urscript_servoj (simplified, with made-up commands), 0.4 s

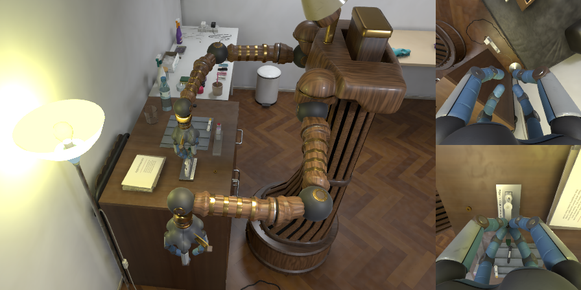R joints -2 93 -101 80 95 -79 124, 624 224 951, -1 1 -100, 74 -67 -2, 12, tips 0 -16 177, 14 1 178, 1 16 178, -15 -2 178. L joints 93 84 -82 87 84 -98 -87, 502 780 1018, 0 0 -100, -17 99 0, 33, tips 0 26 179, 26 0 179, 0 -26 178, -27 0 179. Torso joints 314. Base. Camera 311 1361 2062, 10 -74 -67, -99 -14 0
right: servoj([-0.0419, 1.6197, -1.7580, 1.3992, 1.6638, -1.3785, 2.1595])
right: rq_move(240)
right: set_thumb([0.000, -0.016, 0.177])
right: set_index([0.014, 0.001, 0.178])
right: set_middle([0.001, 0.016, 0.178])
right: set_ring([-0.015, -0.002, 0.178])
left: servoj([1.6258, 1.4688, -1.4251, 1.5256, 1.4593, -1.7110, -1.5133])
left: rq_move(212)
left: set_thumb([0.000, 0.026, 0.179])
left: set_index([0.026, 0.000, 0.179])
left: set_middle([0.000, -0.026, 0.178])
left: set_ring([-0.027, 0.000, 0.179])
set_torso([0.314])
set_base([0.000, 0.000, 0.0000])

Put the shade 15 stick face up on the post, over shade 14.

right: servoj([-0.0690, 1.6037, -1.7680, 1.3717, 1.6464, -1.3751, 2.1751])
right: rq_move(255)
right: set_thumb([0.000, -0.013, 0.176])
right: set_index([0.007, 0.000, 0.174])
right: set_middle([0.000, 0.010, 0.174])
right: set_ring([-0.009, 0.000, 0.174])
left: servoj([1.6259, 1.4692, -1.4249, 1.5269, 1.4594, -1.7114, -1.5122])
set_base([0.000, 0.000, 0.0003])
